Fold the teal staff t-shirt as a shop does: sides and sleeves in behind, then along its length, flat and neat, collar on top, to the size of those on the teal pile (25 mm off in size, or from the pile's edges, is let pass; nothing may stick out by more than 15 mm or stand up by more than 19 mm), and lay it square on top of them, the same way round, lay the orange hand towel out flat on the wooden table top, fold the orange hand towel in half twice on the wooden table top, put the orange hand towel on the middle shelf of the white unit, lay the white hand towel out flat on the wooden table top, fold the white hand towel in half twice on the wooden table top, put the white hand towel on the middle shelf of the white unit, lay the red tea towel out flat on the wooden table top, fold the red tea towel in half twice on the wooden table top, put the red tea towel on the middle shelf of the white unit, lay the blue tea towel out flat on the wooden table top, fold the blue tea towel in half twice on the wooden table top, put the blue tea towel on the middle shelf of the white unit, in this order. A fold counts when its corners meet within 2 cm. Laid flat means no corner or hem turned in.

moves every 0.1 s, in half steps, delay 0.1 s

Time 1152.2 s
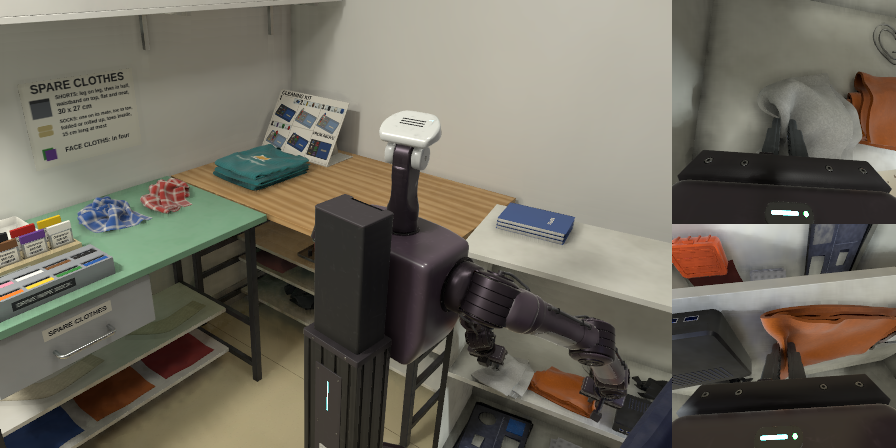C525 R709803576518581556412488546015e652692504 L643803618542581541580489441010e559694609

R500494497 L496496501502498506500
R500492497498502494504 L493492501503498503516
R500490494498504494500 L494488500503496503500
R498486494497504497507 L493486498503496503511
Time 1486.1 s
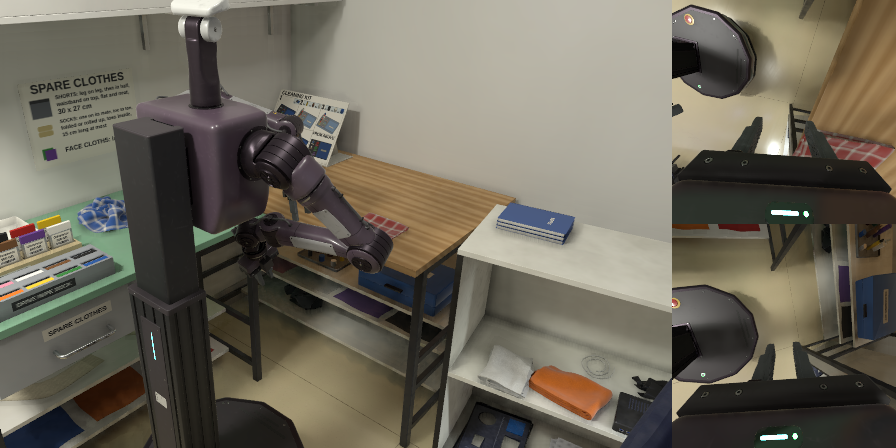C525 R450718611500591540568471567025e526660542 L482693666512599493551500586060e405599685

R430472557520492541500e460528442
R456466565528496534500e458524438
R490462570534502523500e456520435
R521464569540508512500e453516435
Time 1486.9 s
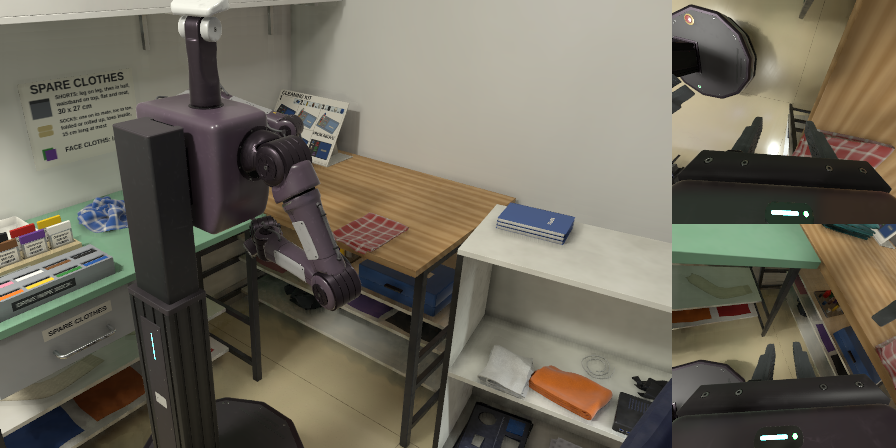C525 R459706634494563577577454543025e506667515 L482693666512599493551500586060e405599685

R624496483519528459500e454494445
R623498463511528455500e453492450
R615500446503528452500e455490455
R607500434497528452500e459488459
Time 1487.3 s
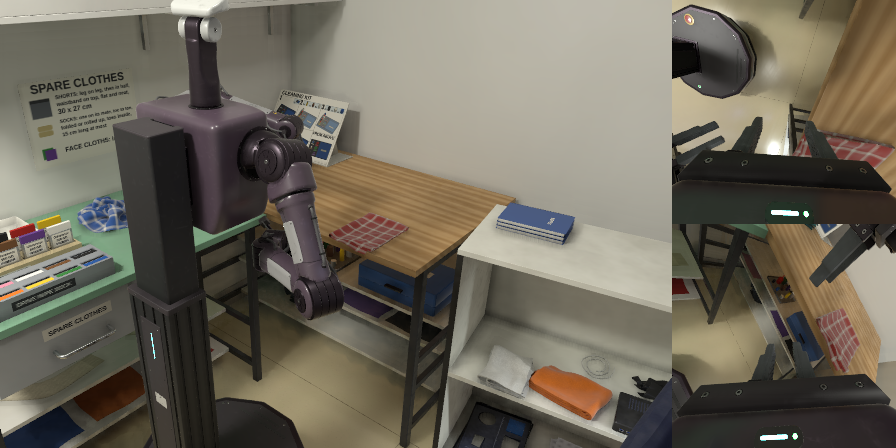C525 R488705626533551579561424523025e497665503 L482693666512599493551500586060e405600685

R596500428491526454500e462486467
R582498424487522458500e466488471
R568496429485520462500e470488476
R555496435485518468500e476490482
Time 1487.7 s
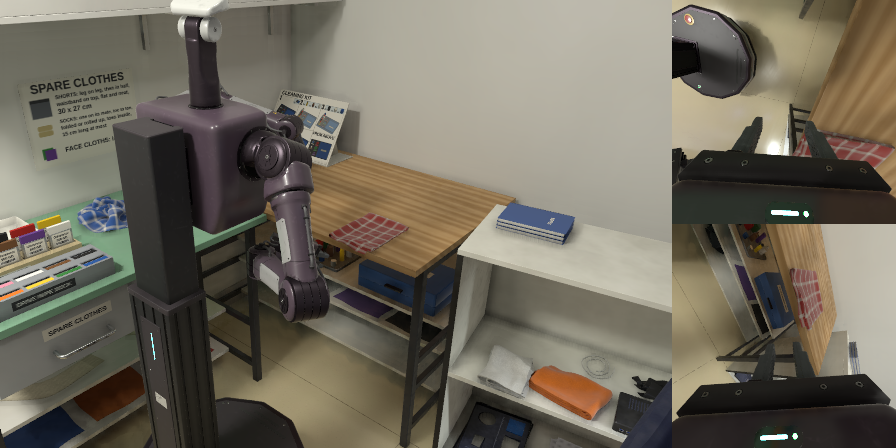C525 R504705612557545569542412522025e490661496 L482693666512599493551500586060e405599685

R540494446487514474500e480492486
R528496459490510482500e485496489
R516496475494506490500
R506498489
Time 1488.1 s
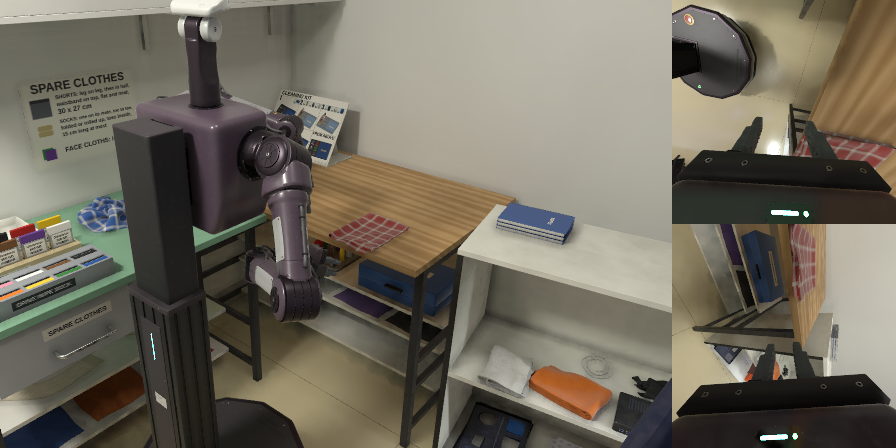C525 R511704603568541561531409527025e487659493 L482693666512599493551500586060e405599685

R500498497
hold
hold
R500500503501500499500 L499498499503506500500
R501502507 L501498499507514502503
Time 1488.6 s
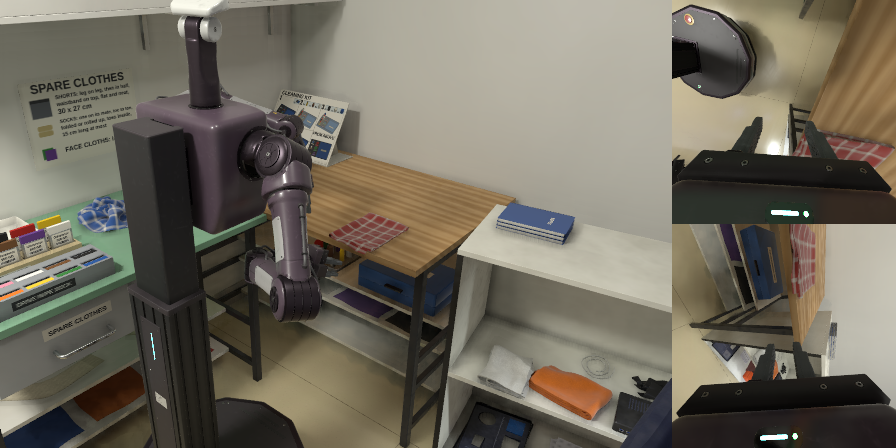C525 R511704603568541561531409527025e487660493 L482693666512599493552500586060e405599684

R502504514502498496500 L504498499508520503500
R505506517503498495500 L506498500510526505504
R504506520504498496500 L507500499511528503500
R504506520504498496500 L508500501511528503500
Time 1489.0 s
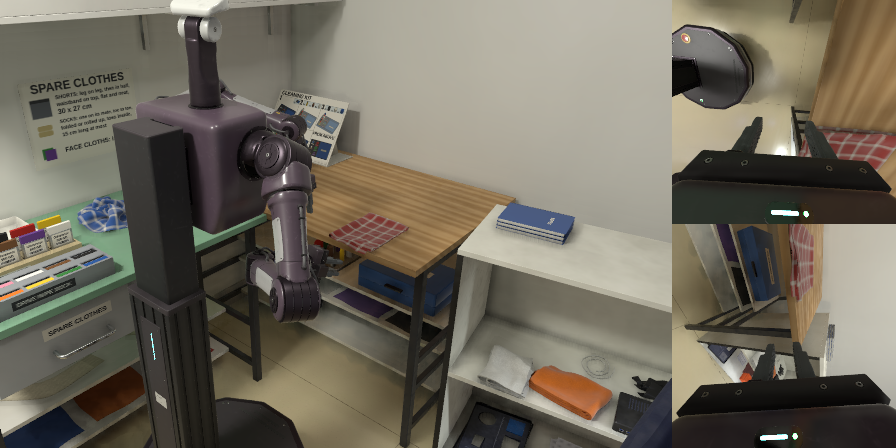C525 R512706607569537562528407525025e487662496 L483693666509600499568495574064e410597683

R506506519504498496500 L510498502512528505500
R505506517503498497500 L513498502512528505503
R506504519503498497500 L514498504512528505500
R506504519504498496500 L514498504511530503500
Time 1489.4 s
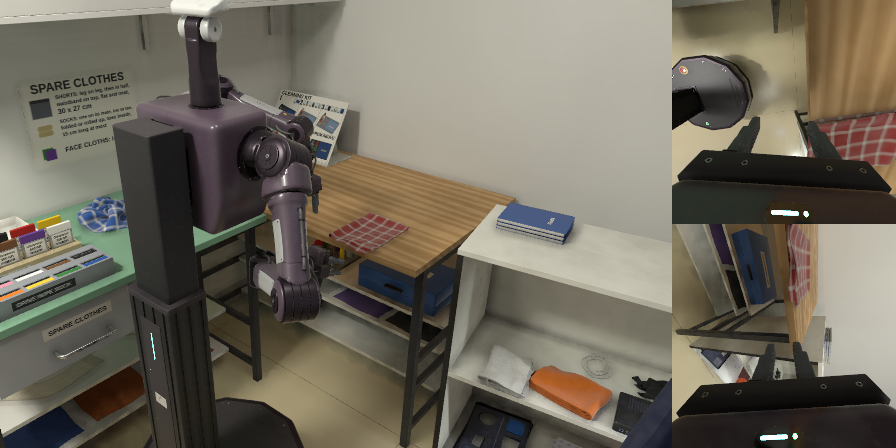C525 R514707611569534564525406523025e487664499 L486693667506600505580492559067e417595681

R504504520503498495500 L517498504511530503500
R504504520503498495497 L517498504511528503503e534488484
R505506517504498496497 L518498505514528504500e531484483
R506504519504498496497 L519498507514528504500
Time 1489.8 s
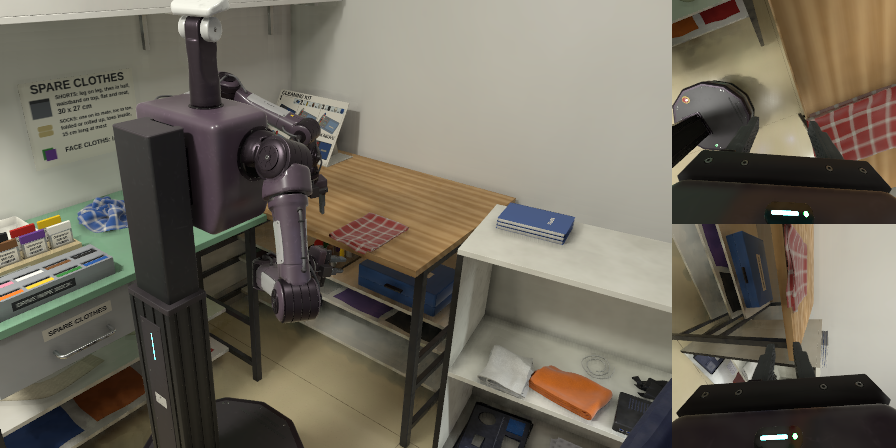C525 R515709615569530566521405521025e487666502 L490693668504599513592491539070e424592678

R506504519503498497500 L519500507511528503500
R506504519503498497500 L521500505511528503504
R504504520504498496500 L522498507512528505500
R506504519504498496500 L522498507512528505500
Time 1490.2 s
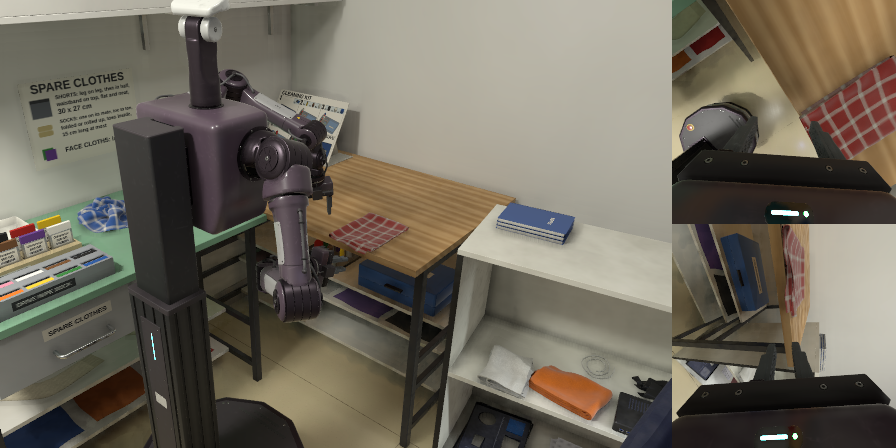C525 R517710620569525568518403518022e487668506 L495693670505597522599492514074e430591674

R506504519504498496500 L524498508511528503500
R506504519502498496500 L524498508511528503503
R506504519502498496500 L524498508511530503500
R506502519504498496500 L525498510511530503500
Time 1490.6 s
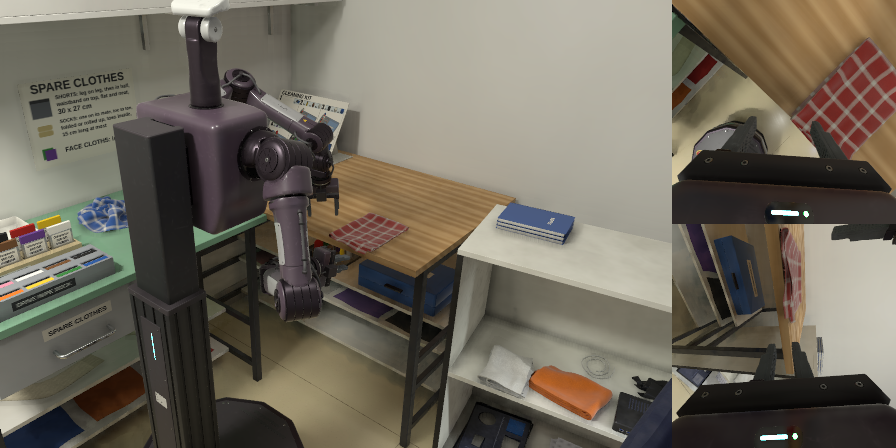C525 R519711624569522569516403516022e488670509 L500693672507596528600494494077e435590670

R507502517504498496500 L524498508511528503500
R507504517504498496500 L525498507513528502504
R506502519 L526498509511528501500e519494483
R506502519503498497500 L528500510510526499500
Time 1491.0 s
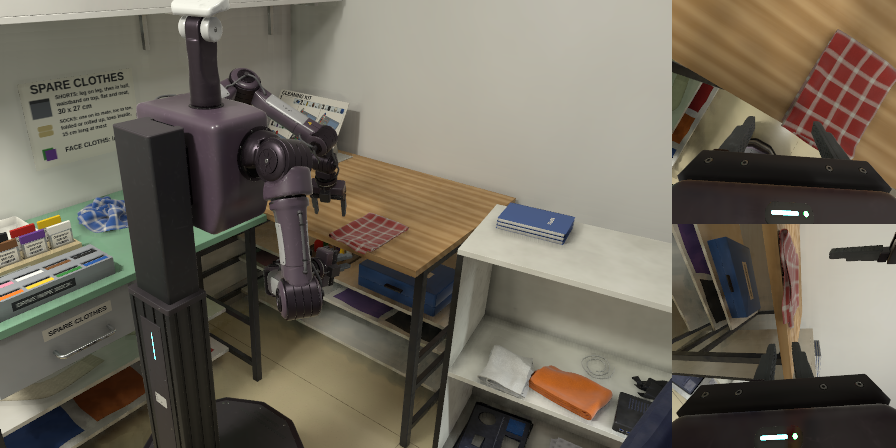C525 R521712628568518571512402513022e488671513 L506693674511593534596499472081e439589667

R507504517502498496500 L529500512510526496500e503504497
R509502519502498496500 L531502510510526494504e498520507
R509502519503498497500 L533504513509526492500
R509502519 L536508516507526493500
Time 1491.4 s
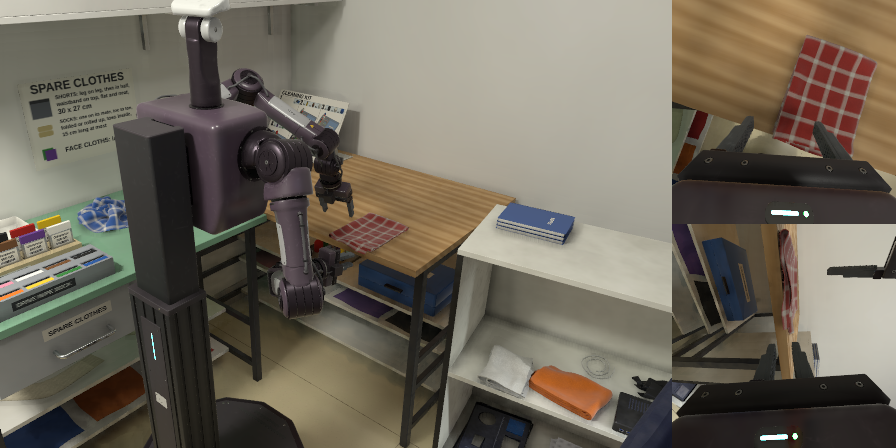C525 R523713632568515572510401511022e489672516 L514694676521590538588499453085e439591667

R507502517501498499500 L539508516509526492500
R507502517503496497500 L540508515509526492505e503522503
R507502517 L543510518507524493500e500534506
R509502519501498499500 L544512520506524492500e500534506
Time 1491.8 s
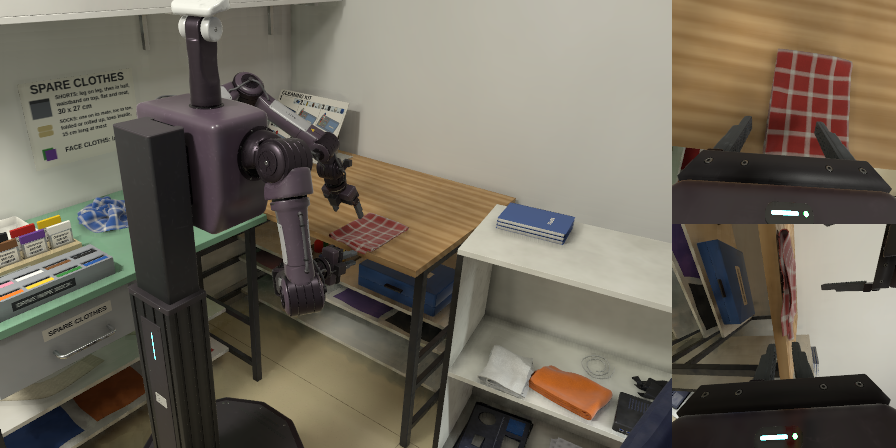C525 R525714637567513574508401509022e490673520 L524697681534586538576498435090e439595667

R507502520503498497500 L545512521508526491500e501528501
R509500519503498497500 L547512520509526492504e504534499
R509502516501498499500 L548514518507526493500e503544500
R509500516503498497500 L548512521509524492500e504540496
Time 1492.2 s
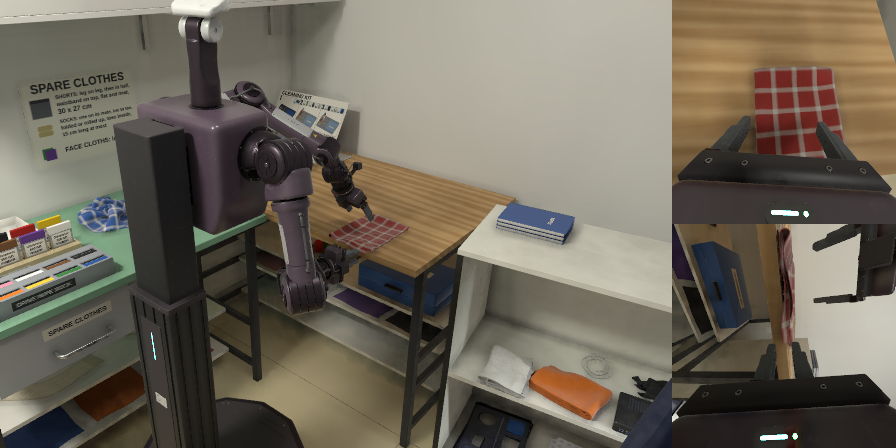C525 R528714641566510575507401508022e491674523 L535700686546582535562499421094e440602667

R506500513 L539512516507520493500e505534493
R504500510 L528506510504516496500e503532495
R501500504 L511502503
R499498501 L500500500
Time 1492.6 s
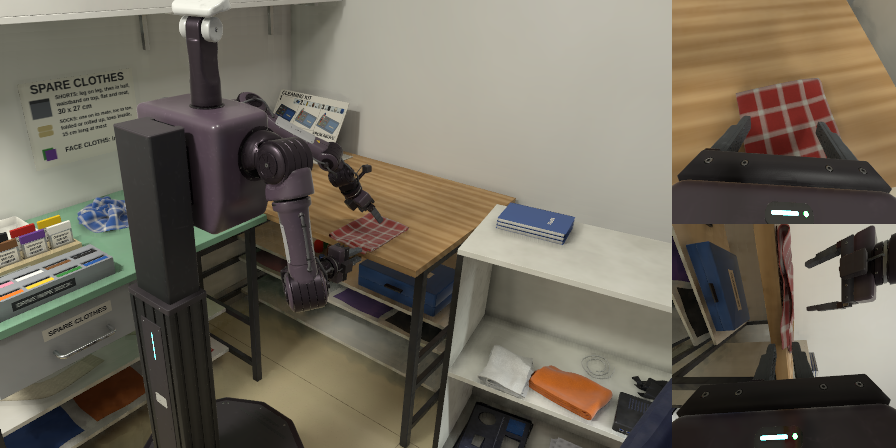C525 R529715644565509575506400507022e491675526 L542702688552579532552501415094e441608667

L499496499500500497500
hold
L497498500
hold
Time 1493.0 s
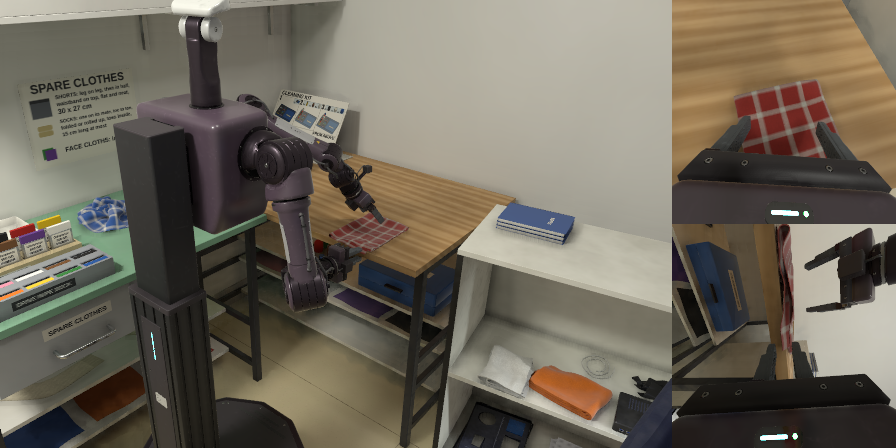C525 R529715644565509575506400507022e491675526 L542702689553579532552500415094e440608667

R500498500
R503498503
R505498506
R505498509
R505498509
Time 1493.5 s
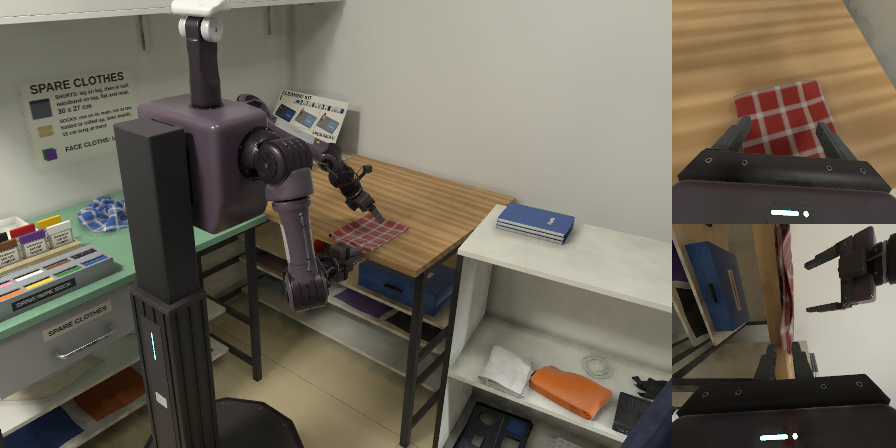C525 R530715645565509575506400507022e491675527 L542702689553579532552500415094e440608667

R505498509
R505498509
R504498507
R502498506
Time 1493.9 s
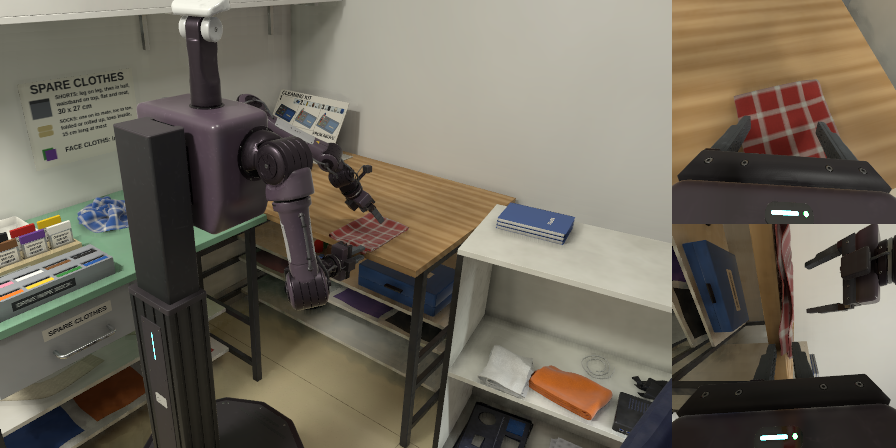C525 R532715647565509575506400507022e492675529 L542702689553579532552500415094e440608667

R503498503
R501498501
hold
hold
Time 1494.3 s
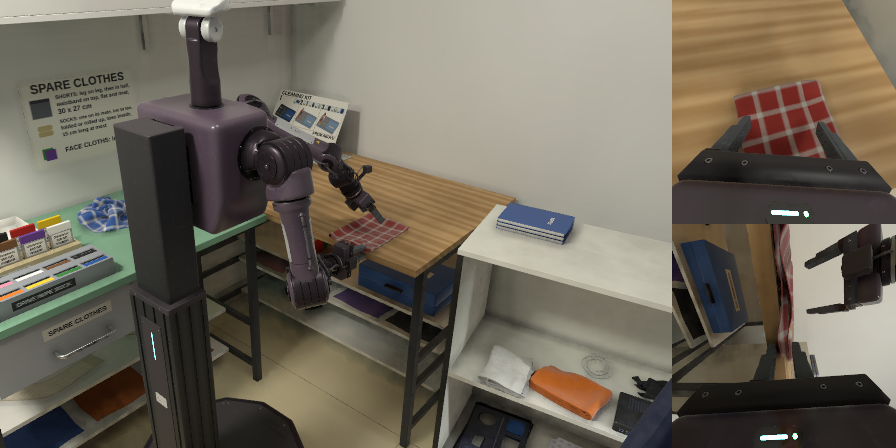C525 R532715648565509575506400507022e492675529 L542702689553579532552500415094e440608667

R497498500501498499492
hold
R499498499499500499500
hold
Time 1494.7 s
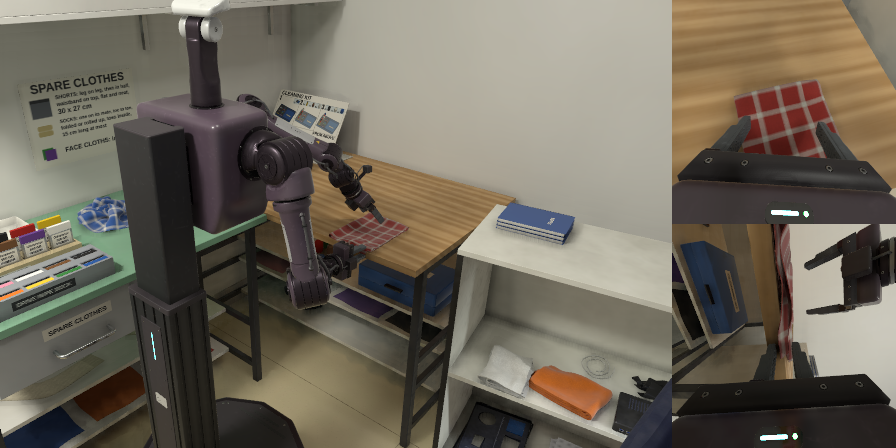C525 R532715648565509576505400507022e492675529 L542702689553579532552500415094e440608667

hold
hold
R499498499500500500486
R497500497
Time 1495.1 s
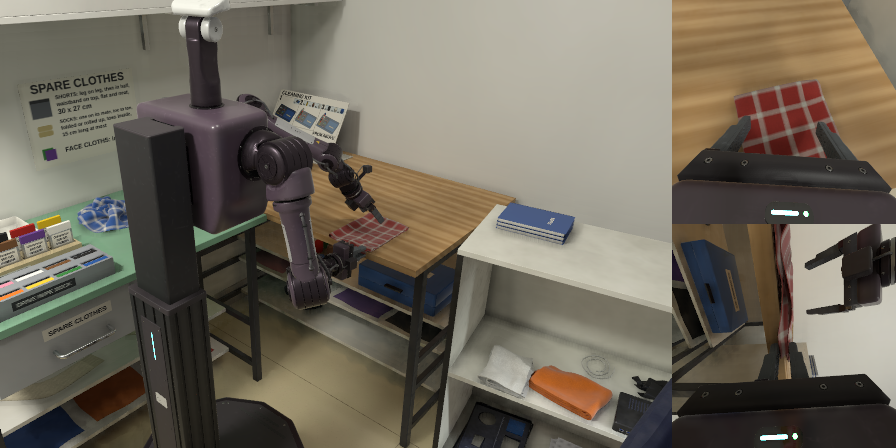C525 R532714648565509576505400507002e492675529 L542702689553579532552500415094e440608667

hold
hold
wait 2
R497494500
R497490500
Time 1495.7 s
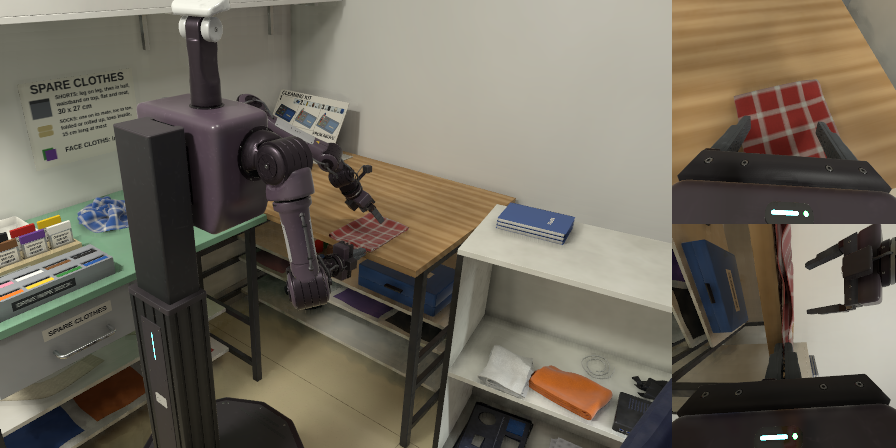C525 R532714648565509576505400507002e492675529 L542702689553579532552500415094e440608667

R499486499
R499484499
R497486500
R497490500
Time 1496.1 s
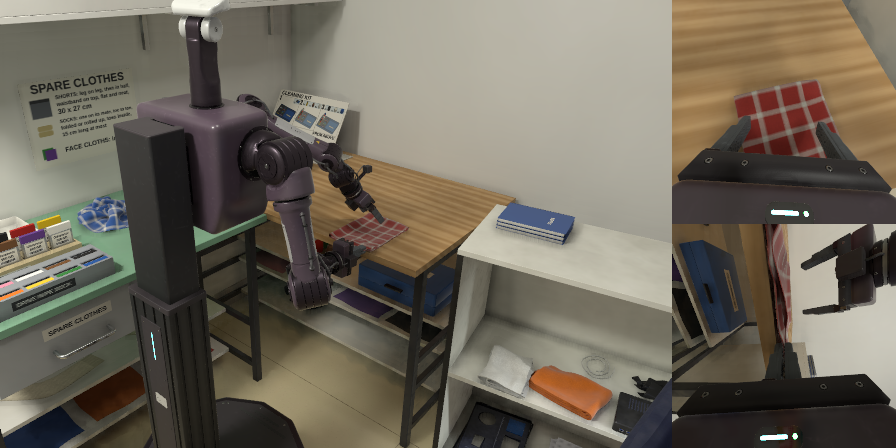C525 R532712648565509576505400507002e493675528 L542702688553579532552500415094e440608667

R499492501
R503496503
R505498506
R505498509
